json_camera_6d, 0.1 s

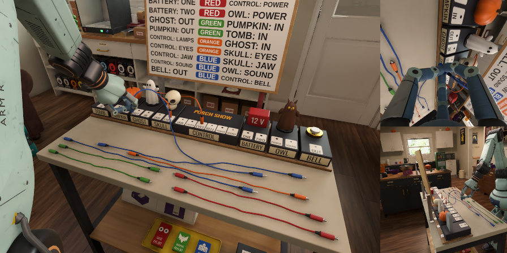R -202 -68 735, 32 39 86, 63 -77 11, 2, tips 0 -7 142, 11 1 143, -10 1 143. Base. Camera 491, 0 -83 -56
{"arm": {"position": [-0.202, -0.068, 0.735], "rotation": [-0.704, -0.514, 0.491, 0.634, -0.766, 0.106], "gripper": 0.002, "thumb": [0.000, -0.007, 0.142], "index": [0.011, 0.001, 0.143], "middle": [-0.010, 0.001, 0.143]}, "base": [0.000, 0.000, 0.000]}

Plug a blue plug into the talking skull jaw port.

{"arm": {"position": [-0.172, -0.068, 0.744], "rotation": [-0.790, -0.379, 0.481, 0.458, -0.887, 0.052], "gripper": 0.000, "thumb": [0.000, 0.001, 0.137], "index": [-0.008, -0.005, 0.132], "middle": [0.009, -0.004, 0.132]}, "base": [0.000, 0.000, 0.000]}
